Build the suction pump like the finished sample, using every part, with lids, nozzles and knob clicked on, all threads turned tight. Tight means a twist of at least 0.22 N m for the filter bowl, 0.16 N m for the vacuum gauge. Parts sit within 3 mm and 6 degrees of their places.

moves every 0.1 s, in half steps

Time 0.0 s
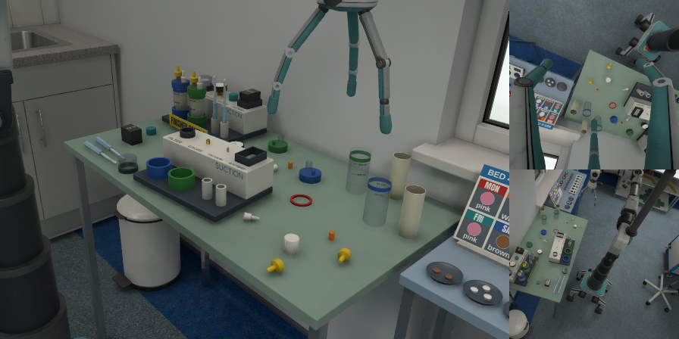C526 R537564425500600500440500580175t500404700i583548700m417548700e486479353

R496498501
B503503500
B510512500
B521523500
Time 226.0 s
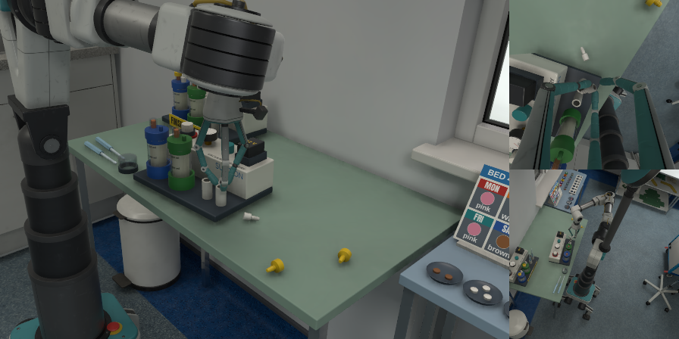C526 R490629485500600500423499437018t500487699i517510700m489509698e496537399

hold
hold
hold
hold
R498510501
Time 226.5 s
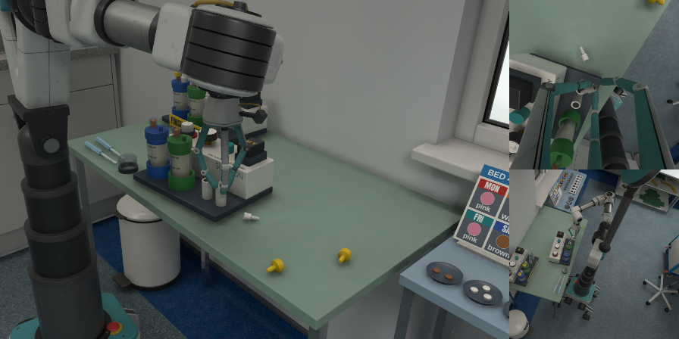C526 R490630485500600500423500437018t500487698i517510700m489509698e496538399

R498522501
R497532502
R498536504
R496536508
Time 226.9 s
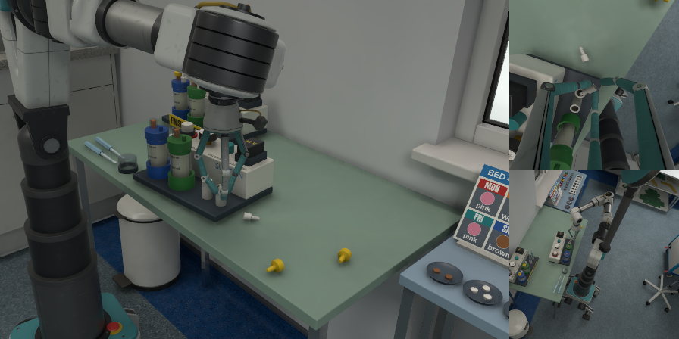C526 R490634485499600500422499437018t500487698i517510700m489509698e497538400

R496534512
R494530516
R495528518e517500517
R496522515
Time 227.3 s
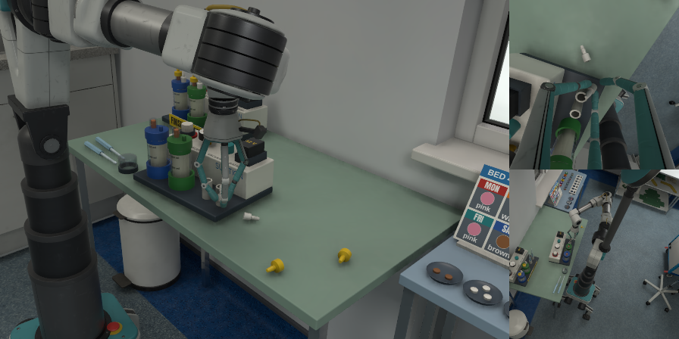C526 R490640487499600500423499437018t500487698i517510700m489509698e500540404

R495518511
R496514505
R496512501
R499510498
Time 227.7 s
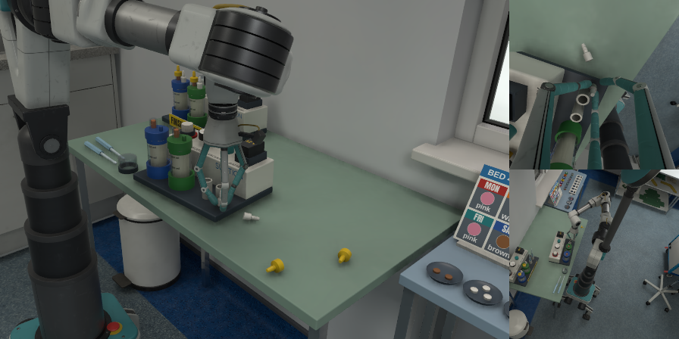C526 R490643488500600500423499437018t500488698i517510700m489509698e502540406

R499508496
R499508491
R498506490
hold
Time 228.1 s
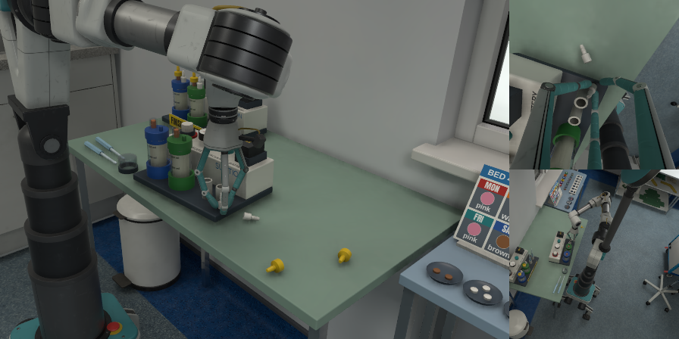C526 R490644487500600500423500437018t500487698i517510700m489509698e501540405

hold
R499498498
hold
hold
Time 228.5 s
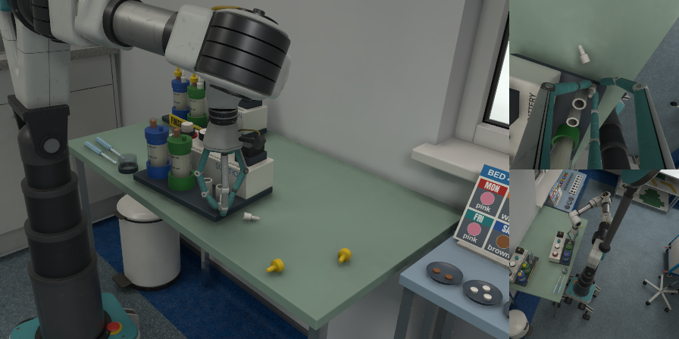C526 R490644486500600500423500437018t500487698i517510700m489508698e501540404

hold
Rt500504499m503495498
Rt500501500m501498500
Rt500499500m499500500
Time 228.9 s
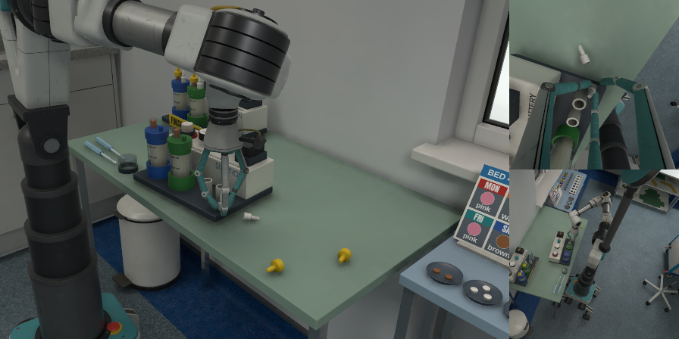C526 R490644486500600500423500437019t500487698i517510700m488509698e501540404

Rt500499500i501501500m499500500
Rt500498500i502501500m498501500
Rt500497500i503502500m498501500
Rt500494500i504502500m496502500
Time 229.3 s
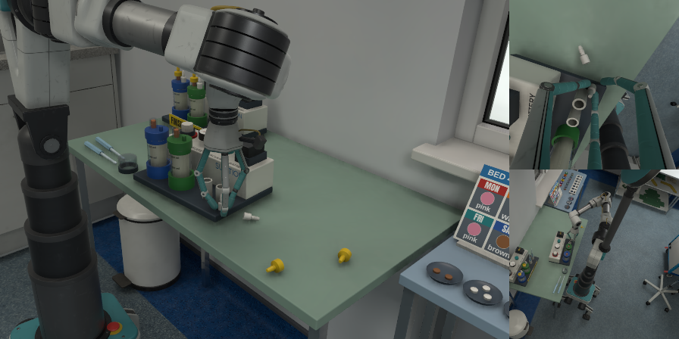C526 R490644486500600500423500437023t500485699i519511700m486510698e501540404

Rt500493501i502501500m495501501
hold
Rt500497501i499500500m497501501
Rt500497501
hold
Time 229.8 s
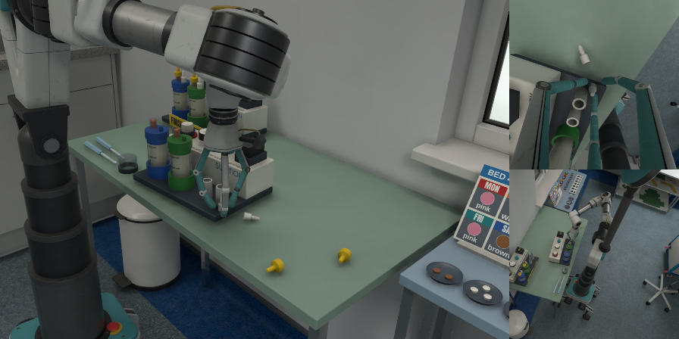C526 R490644486500600500423500437033t500478699i521512700m481512699e501540404

R497496502t500497500m499500500
R497492502t500497500
R496486505
R495480506t500501500
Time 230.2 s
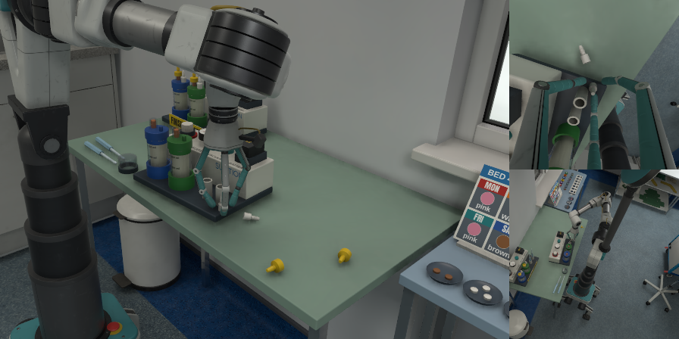C526 R490643486500600500423500437035t500475700i520512700m480512699e501540404

R493478507
hold
hold
R497494502
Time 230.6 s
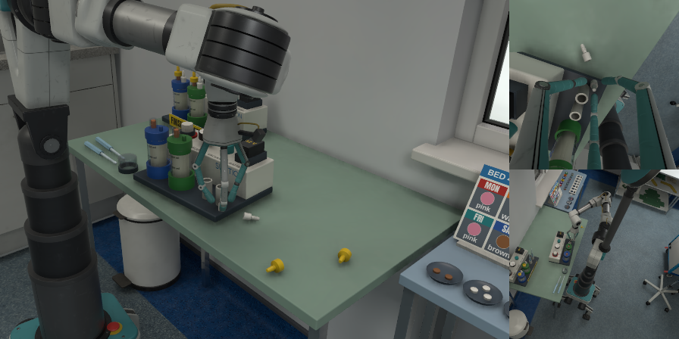C526 R490641487500600500423500437034t500477699i520512700m480512699e501539404

hold
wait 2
Rt500503500i497498500m502499500
Rt500505500i495497500m504498500
Rt500505500
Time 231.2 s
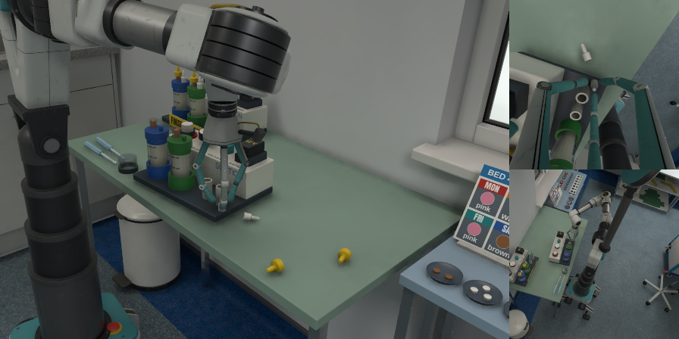C526 R490641487500600500423500437027t500481699i517510700m483510699e501539405

Rt500505500i495497500m504498500
Rt500505500i495497500m504498500
Rt500505500i495497500m504498500
Rt500505500i495497500m504497500
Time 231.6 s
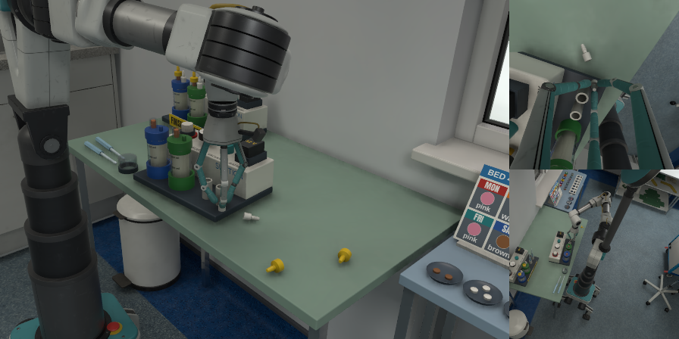C526 R490641487500600500423500437014t500487699i511507700m487508699e501539405

Rt500505500i495497500m504497500
Rt500505500i495497500m504497500
Rt500500499i499499500m504498500
Rt500499500m504498500
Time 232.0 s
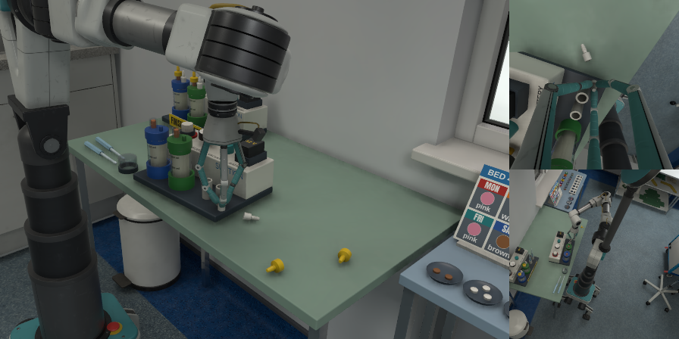C526 R490641487500600500423500437009t500489699i509505700m490505700e501539404

Rt500504499i496497498m503498499
Rt500509498i490494496m507496497
Rt500509497i488494495m509495496
Rt500509497i488493495m511494495
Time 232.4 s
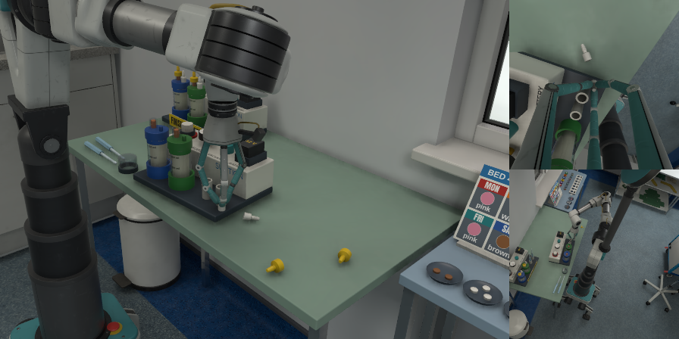C526 R490641487500600500423500437006t500491699i507505700m491505699e501539404

Rt500510497i487492495m512493495
Rt500510496i486491494m513492494
Rt500511496i485490494m514492494
hold
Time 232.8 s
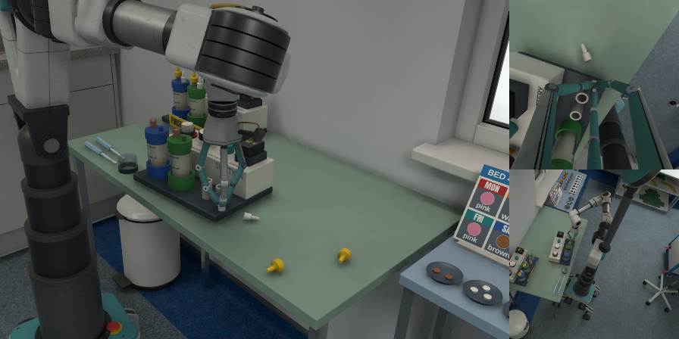C526 R490641487500600500423499437005t500491699i507505700m492505699e501539404

hold
R497468500
R497434502
R493390505
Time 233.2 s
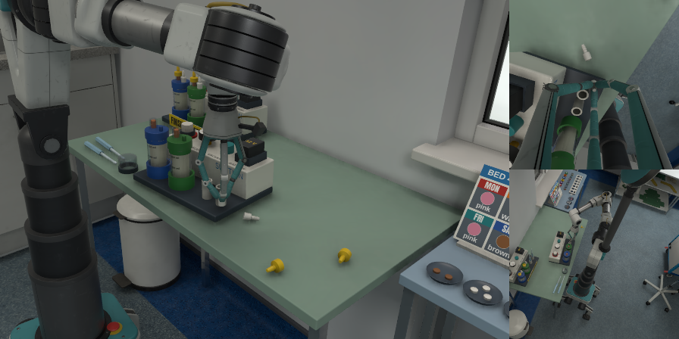C526 R490636487500600500423500437005t500491699i507504700m492505699e500539403

R488364514500496497500
R475352530502486499500
R458354549500474500500e531462537
R438372572498462501500e556450580
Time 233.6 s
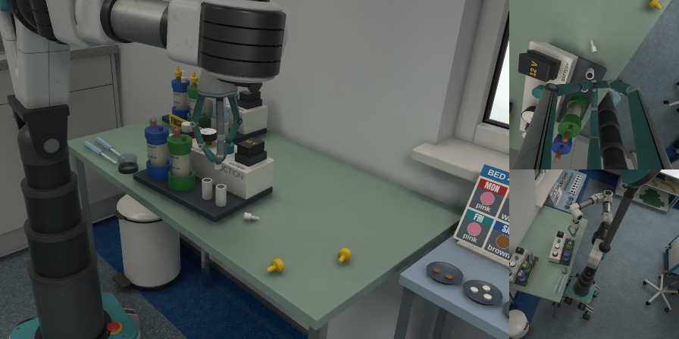C526 R487617491500600501426501433005t500491699i507504700m492505699e500535404

R422392591497452500500e578446623
R407416604497448500500e584442659
R397432611500446500500e574444680
R387444610500446500500e562442694
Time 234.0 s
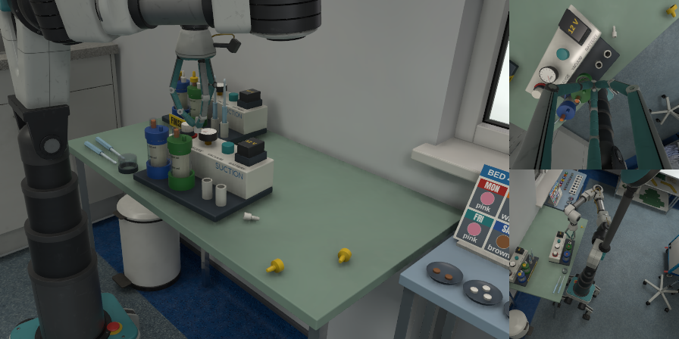C526 R475602505501600500446500416005t500491699i507504700m492505699e513525427

R380452608500448500500
R377472603501452502500
R383496594501458502500
R412528569501470502500
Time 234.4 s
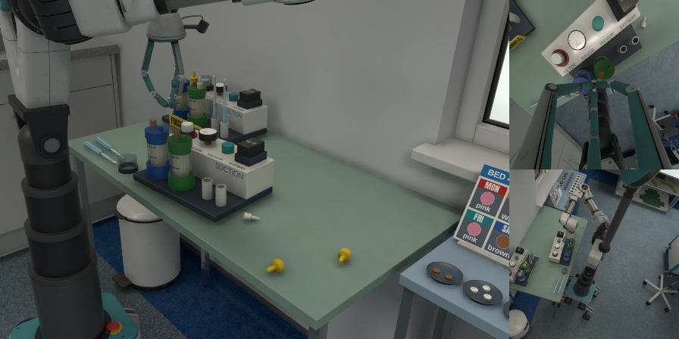C526 R457597522501600500470500405005t500491699i507504700m492505699e519518461

R444550539e498518589
R473550517501492502500
R488536504
hold
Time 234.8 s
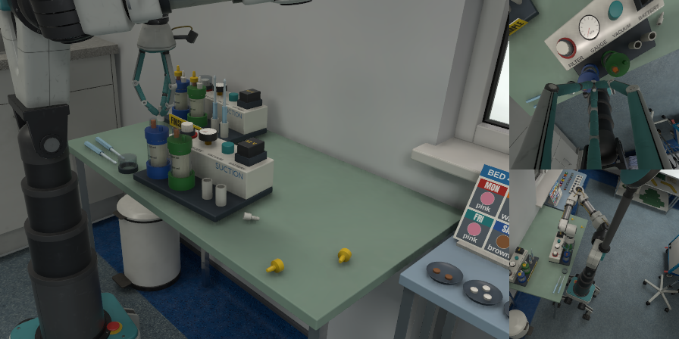C526 R450604527500600500477500403005t500491699i507504700m492505699e519520474

hold
hold
Ri485491493m514493494
hold
hold
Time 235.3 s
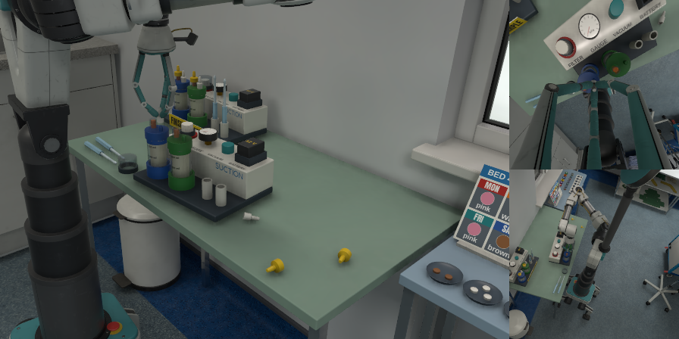C526 R450605527500600500477500403005t500491699i507505700m492505699e520521474

R500500503495500503500
R504502509485500510500
R509506513477500519500
R511508516473500524500
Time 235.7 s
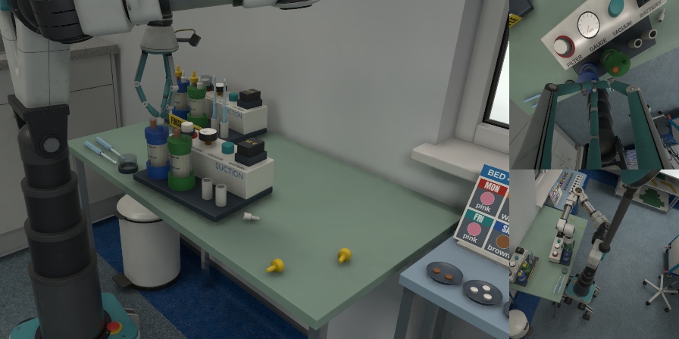C526 R450605527497600496477496403005t500491699i507505700m492505699e520522474

R511510516469500526500
R507512514473500524500
R505512511478500518500
R502510506486500512500
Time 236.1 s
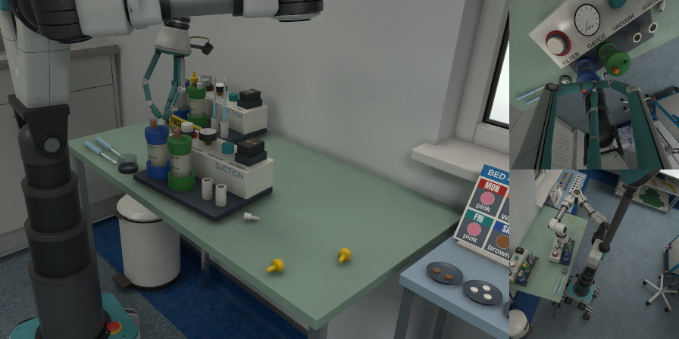C526 R452606528484597481479478405005t500491699i507505700m492505699e520528476

R498506501
R494504499
R493502497
R492500496504500495500
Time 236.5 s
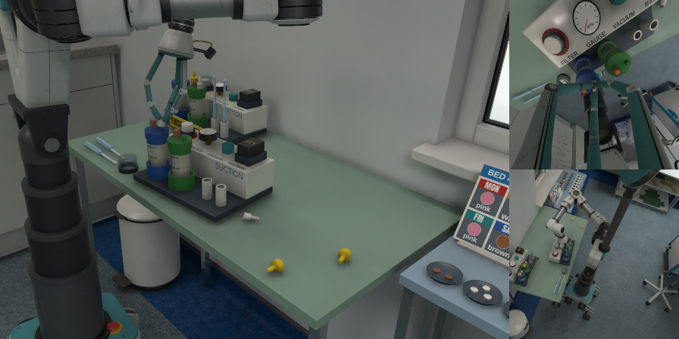C526 R452608528480595477480473406005t500491699i507505700m492505699e520530476

R490498492514500488500
R488496489522500480500
R486496488529500475500
R485498489531500474500
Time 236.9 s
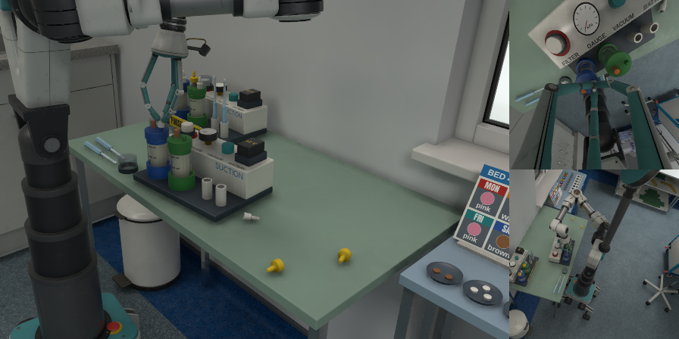C526 R451608527488598486478483404005t500491699i507505700m492505699e520527475

R489500491527500476500
R490502492522500482500e499476488
Rt499511496i485492493m513494495
hold
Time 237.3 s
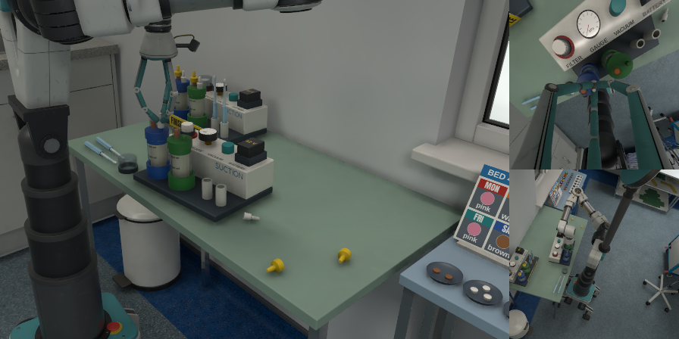C526 R450608527499600498477498403005t500491699i507505700m492505699e520523474

hold
hold
R497506502
R497514502
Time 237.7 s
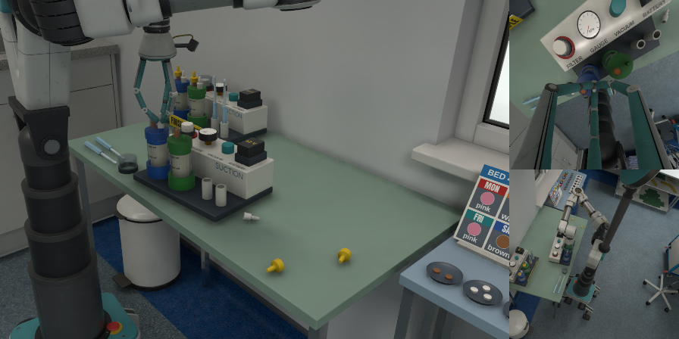C526 R450608527500600500477500403005t500492699i507505699m492506699e520522474

R497520502
R498524501
R498526501
R498528501
